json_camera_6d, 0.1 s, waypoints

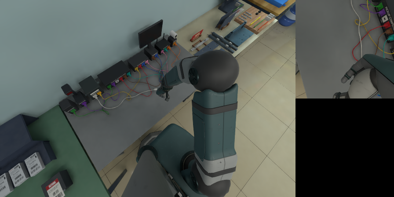R 135 -9 836, 54 43 73, -75 -14 64, 14, tips 15 26 125, 15 67 125, 6 43 74. Base. Head 48 69. Camera 903, 0 -36 -93
{"arm": {"position": [0.135, -0.009, 0.836], "rotation": [-0.379, 0.893, -0.245, -0.754, -0.144, 0.641], "gripper": 0.014, "thumb": [0.015, 0.026, 0.125], "index": [0.015, 0.067, 0.125], "middle": [0.006, 0.043, 0.074]}, "base": [0.000, 0.000, 0.000], "head": [0.834, 1.200]}

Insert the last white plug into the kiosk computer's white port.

{"arm": {"position": [0.131, -0.017, 0.843], "rotation": [-0.455, 0.866, -0.206, -0.730, -0.230, 0.643], "gripper": 0.015, "thumb": [0.015, 0.027, 0.125], "index": [0.015, 0.067, 0.126], "middle": [0.006, 0.043, 0.075]}, "base": [0.000, 0.000, 0.000], "head": [0.834, 1.200]}
